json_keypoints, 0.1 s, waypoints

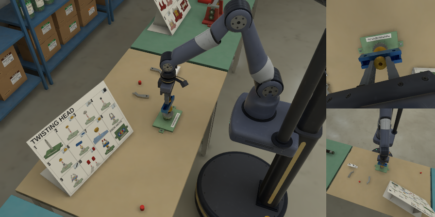R 483 121 146, -1 0 -100, -10 99 1, 27. Base. Camera 152 1077 1152, 24 -64 -73, -94 -35 0
{"arm": {"points": [483.3, 120.6, 266.2, 485.1, 97.8, 146.1, 480.2, 144.4, 146.3]}, "base": [0.0, 0.0, 0.000]}

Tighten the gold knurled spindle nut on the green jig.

{"arm": {"points": [480.6, 120.1, 267.3, 473.4, 112.4, 147.4, 485.4, 128.4, 147.3]}, "base": [-0.1, 0.6, 0.001]}
